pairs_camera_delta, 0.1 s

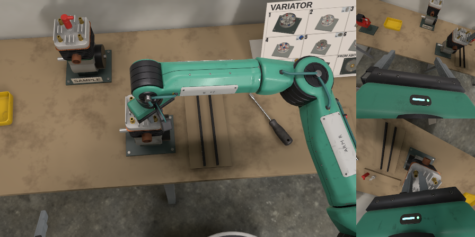R -65 -7 930, 2 37 93, -80 56 -21, 17. L -349 225 721, -15 -47 87, 98 -18 7, 110. Base. Camera 1113, -1 -37 -93

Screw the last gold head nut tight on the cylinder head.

R: position x=+0 y=+1 z=+0 rotation rx=-0.7 ry=-10.3 rz=-26.6 grip=-17 | L: position x=+0 y=+0 z=+0 | base forward=+0 left=+0 turn_left=+0.0
